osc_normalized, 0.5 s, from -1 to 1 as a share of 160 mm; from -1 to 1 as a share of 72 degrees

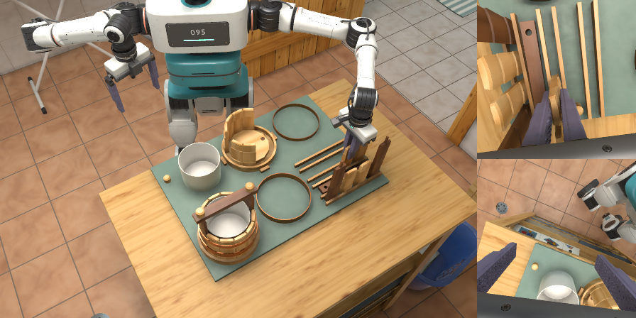R 340 -190 279, 0 0 -100, -69 73 0, 128. L 458 487 101, 0 0 -100, -87 -49 0, 14. Base. Camera 1320 127 1282, -58 -1 -81, 2 100 -2

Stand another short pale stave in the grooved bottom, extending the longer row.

[0.000, 0.000, 0.000, 0.000, 0.000, 0.000, -1.00, 0.002, -0.002, 0.164, 0.000, 0.000, 0.000, 1.00, 0.000, 0.000, 0.000]
